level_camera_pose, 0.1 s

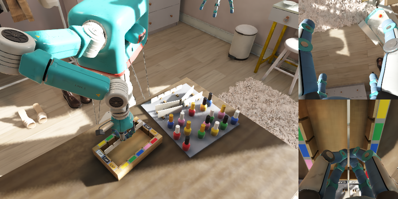R -100 629 476, 1 100 3, -1 -3 100, 1, tips 0 -7 123, 8 0 123, 0 8 123, -7 0 123. L 321 390 1054, 0 100 0, -33 0 -94, 126, tips 0 73 123, 73 0 123, 0 -73 123, -73 0 123. Base. Camera 692, -1 68 73, 100 1 0
R475657369501600503499497600001t500500500i500500500m500500500r500500500 L580597513500600500467500406126t500500500i500500500m500500500r500500500 B500500500

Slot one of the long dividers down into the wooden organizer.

R475658369500600503500497600000t500519488i476499483m500476483r524499482
